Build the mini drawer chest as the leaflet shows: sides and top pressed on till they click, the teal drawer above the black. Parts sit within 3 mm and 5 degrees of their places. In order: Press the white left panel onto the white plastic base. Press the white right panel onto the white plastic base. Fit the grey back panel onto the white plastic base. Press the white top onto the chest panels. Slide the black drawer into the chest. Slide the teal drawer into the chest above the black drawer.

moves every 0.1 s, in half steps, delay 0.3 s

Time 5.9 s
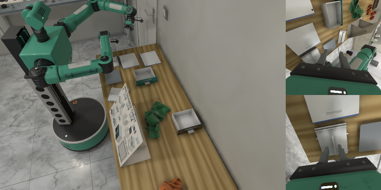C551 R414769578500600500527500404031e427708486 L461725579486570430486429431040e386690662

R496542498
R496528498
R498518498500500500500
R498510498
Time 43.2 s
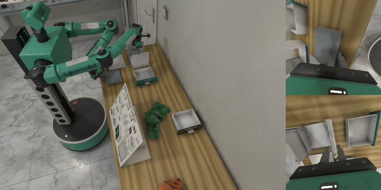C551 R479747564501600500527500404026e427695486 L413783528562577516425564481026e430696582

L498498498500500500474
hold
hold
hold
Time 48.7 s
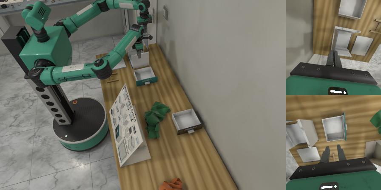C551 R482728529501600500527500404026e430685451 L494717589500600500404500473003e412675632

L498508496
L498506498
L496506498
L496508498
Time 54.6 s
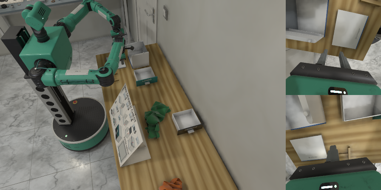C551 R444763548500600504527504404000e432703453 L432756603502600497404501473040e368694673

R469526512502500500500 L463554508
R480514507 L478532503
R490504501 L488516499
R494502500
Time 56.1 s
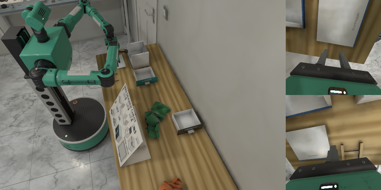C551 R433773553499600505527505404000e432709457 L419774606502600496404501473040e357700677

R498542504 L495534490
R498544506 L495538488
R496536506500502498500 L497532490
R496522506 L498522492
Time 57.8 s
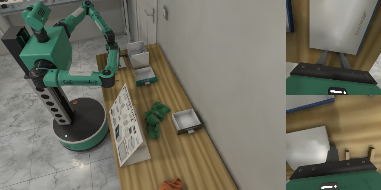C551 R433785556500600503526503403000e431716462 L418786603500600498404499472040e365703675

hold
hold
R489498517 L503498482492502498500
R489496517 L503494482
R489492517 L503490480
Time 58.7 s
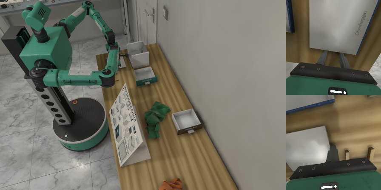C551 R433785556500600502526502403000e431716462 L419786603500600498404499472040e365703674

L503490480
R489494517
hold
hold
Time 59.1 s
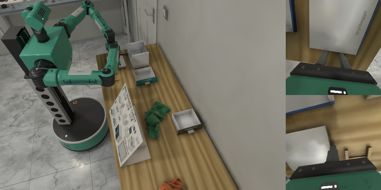C551 R433783556500600502526502403000e431714462 L418783603500600498404499472040e364702675

R487494519e498502508 Le506494498
R487486519e498498506 L501486480
R487472517e500484506 L503472480e506476498
R487458517e500474506 L503458480e504470498
R489446517e500462506 L503444480e502462500
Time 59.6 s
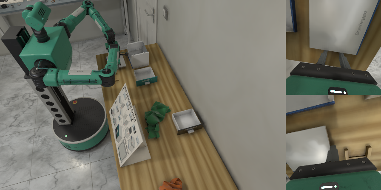C551 R433782556500600502526502403000e431713462 L419783603500600498404499472040e364701675

R487450517e500464506 L501448480e504460498
R487460517e498472508 L501458480e506464498
R489460517e498472508 L503460480e506464498
R489456519e498466508 L503456480e506460498
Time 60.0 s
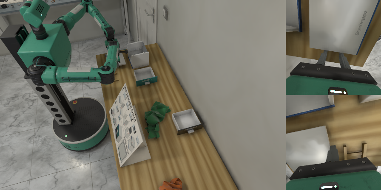C551 R433773556500600502526502403000e431704462 L419774603500600498404499472040e364693675

R487454519e498462508 L501452480e504458498
R487452517e500462506 L501450480e506456498
R489456517e500470506 L503456480e508460498
R489468517e498480506 L503468480e506470496
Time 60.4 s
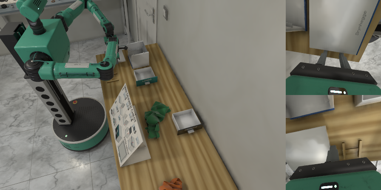C551 R433766556500600502526502403000e431698462 L419766603500600498404499472040e364686675

Re498490508 Le508480497
hold
R487496517
hold
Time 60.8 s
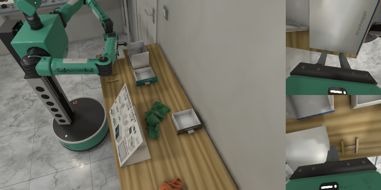C551 R433757556500600502526502403000e431689462 L419758603500600498404499472040e365677675

hold
R489492517 L503492480
R493486518 L507486480
R499478520 L513476481
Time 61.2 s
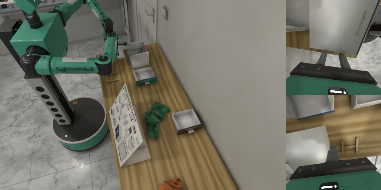C551 R433758556500600502526502403000e431689462 L419758603500600498404499472040e365677675

R511464521 L523462481
R521450521 L533450482
R531442520 L545442485
R537442522 L551440485
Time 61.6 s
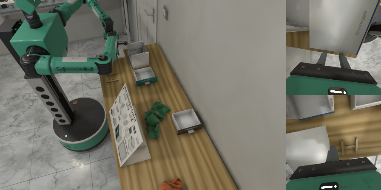C551 R435755556500600502526502403000e431687462 L420755603500600498404499472040e365676674

R545446523 L559444486
R551452523 L563452486
R555462523 L569460486
R559470524 L573466486
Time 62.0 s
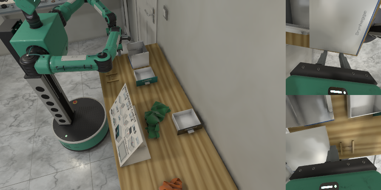C551 R445744557500600502526502403000e431681464 L430744604500600498404499472040e370672672

R561480524 L575478487
R563490524 L575488487
R563502524 L575498487
R561510524 L573506486494500496500
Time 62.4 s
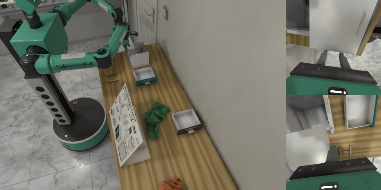C551 R460737558499600502526502403000e431678469 L445737605499600498404499472040e378670668

R555518523 L567516484
R545522523 L559520484
R529520522 L545514483
R513512523506498500500 L529508480
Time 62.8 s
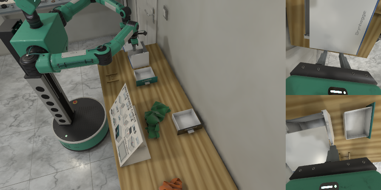C551 R476738560499600502526503403000e429680478 L461739606500600498404499471040e388672662

R499504522 L515502477
hold
hold
hold
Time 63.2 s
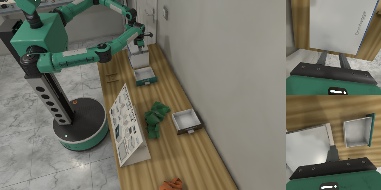C551 R484743561499600502526502403000e427682484 L469743607499600498404499471040e392673659

R485500521 L503496478
R485504523 L505500478492504498500
R484506525 L503504480
R482506527506500500500 L503508480492504496500
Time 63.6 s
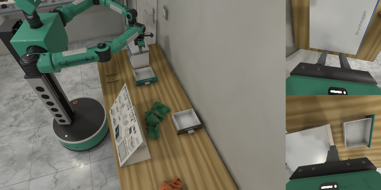C551 R484743561500600502526502403000e427682484 L469743607500600498404499471040e392673659

R482508527 L501508478
R482510525 L501506476
R483510523 L504506474492504498500
R483508523 L504506474
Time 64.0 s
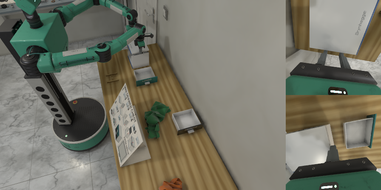C551 R484745561500600501525501403000e427683486 L469746608500600498404500472040e392675659

R485508523 L504506474
R485508523 L504506474
R483508523 L502506474
R482508525 L502506474
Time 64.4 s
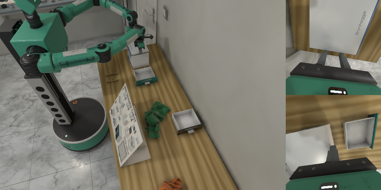C551 R484748561500600501525501403000e427685486 L469749608500600498404500472040e392676659

R482508525 L502504474
R483512523 L504506474
hold
hold
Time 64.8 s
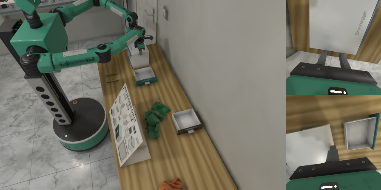C551 R484749561501600502525501403000e427686487 L469750608501600498404500472040e392677659

R485510519 L501504480492504498526
R485508515 L499502484
R488502507 L498496492
R490492497 L498482500
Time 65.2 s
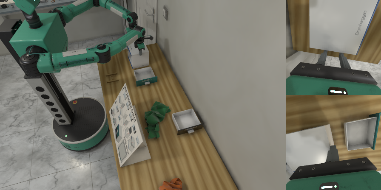C551 R484749561500600502525502403000e427686486 L469751608501600497404500473045e392677659

R493474486 L496468502498500498500
R494452472 L498460498502500500500
R485440455 L509462477510504503500
R476434440500500500500 L521472451518506505500e559478450
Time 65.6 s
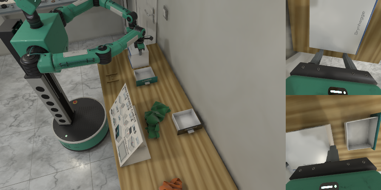C551 R483748561499600504526504404000e428685482 L469749609501600495404500474066e390676660

R468432426 L534482430526506506500
R461430413 L543490417532506508500
R456430409 L546494411534508508500
R454430407498500502500 L546494409534508506500e588488369
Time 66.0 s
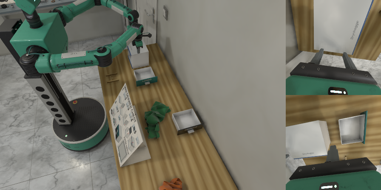C551 R480736551500600504526504404000e431679470 L473743602499600505403500477066e396673655

R454428409 L544494411534508504500
R456428409 L544494411534508504500
R457436415498500500500 L541496416532508504500
R463444426 L537494424528508504500
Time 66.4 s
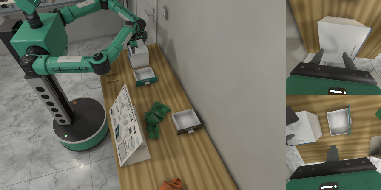C551 R470719529500600504526504404000e430669441 L485742580494594533401500483066e420669624

R471456444498500502500 L527494446520506501500
R482472467 L516496467512504501500
R491486487 L507500488506502500500
L500500500
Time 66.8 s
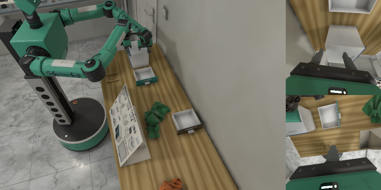C551 R462707513500600504526503403000e426663425 L493741564493585552401499488066e429671596

R498498502 L498498504500500498500
hold
hold
hold
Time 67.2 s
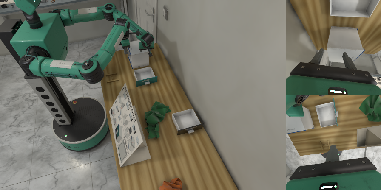C551 R461705511499600503526503403000e425663424 L494741562494584554401500489066e429672592

L496500502
R496498502 L496500504
hold
hold
hold
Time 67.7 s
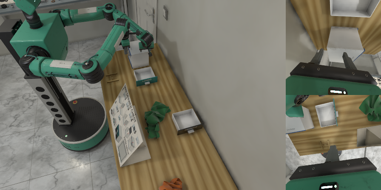C551 R461705511499600503526503403000e425663424 L494741562494584554401500489066e429672593

hold
B501497500
B502493501
B504488502
B505482502
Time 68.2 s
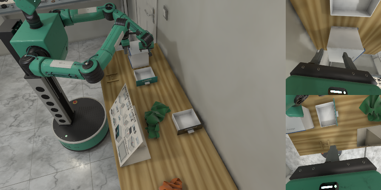C551 R461705511499600503526503403000e425663424 L494741562494584554401500489066e429672593

B507477502
B509473503
R498498498 B510468503
B511463504
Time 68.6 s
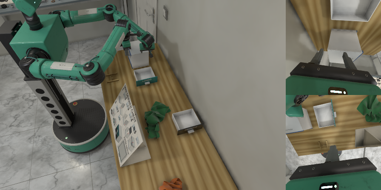C551 R463705504499600503527503404000e428663417 L496741556493584554401500488066e431672586

B512459504
B514455504
B515451505
B516447506
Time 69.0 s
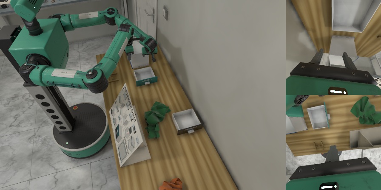C551 R469705490499600503528503404000e435663402 L501741542493584554401500487066e436672571

B517444506
B518441506
B519438506
B520436507
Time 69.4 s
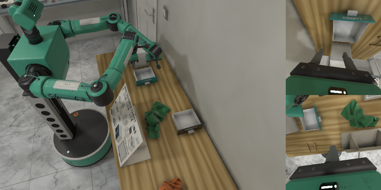C551 R476705473499600503529503404000e442663387 L507741525492584554401500485066e440672556

B521435507
B521433507
B521431507
B521431507
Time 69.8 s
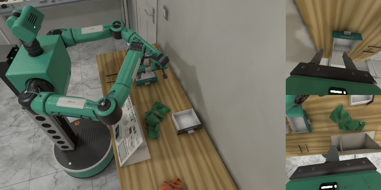C551 R487705445499600503531503405000e456663356 L517741498491584554401500483066e451672525

B521431507
B522430507
B522430507
B521432507
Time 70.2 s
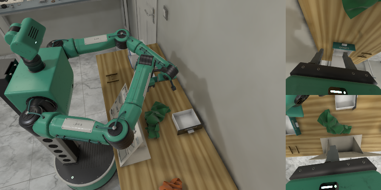C551 R499705418499600503533503406000e470663329 L528741472490584554402500481066e460672498

B521433507
B521434507
B520436507
B519438506
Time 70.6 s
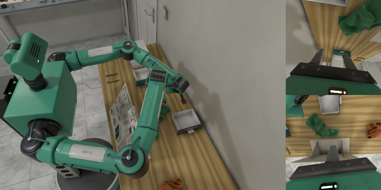C551 R509705395499600503535503406000e480663308 L537741450489584554402500479066e468672477

B518441506
B517444506
B516447505
B515451505
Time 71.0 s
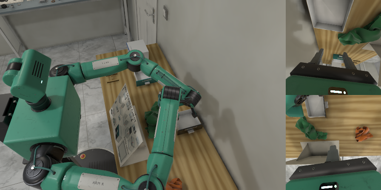C551 R521705371499600503537503407000e494663283 L548741426488584553403500477066e479672452

B514455505
B513459504
B511463504
B510467504
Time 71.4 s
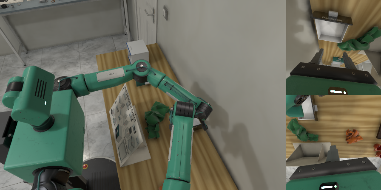C551 R531705352499600503539503408000e506663263 L557741407487584553403500476066e487672431

B509472503
B507477502
B505482502
B504487502
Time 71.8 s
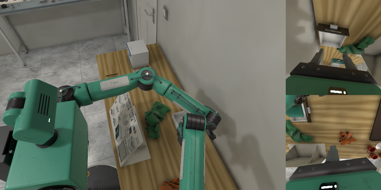C551 R539705337499600503540503408000e516663246 L564741393486584553403500474066e495672414

B502493501
hold
hold
hold
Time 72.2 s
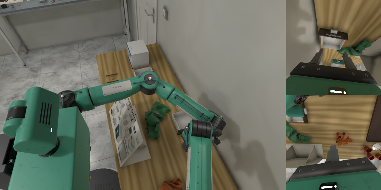C551 R541705332499600503540503408000e519663241 L566741388486584553403500474066e497672409

hold
hold
L498516502
L496538507
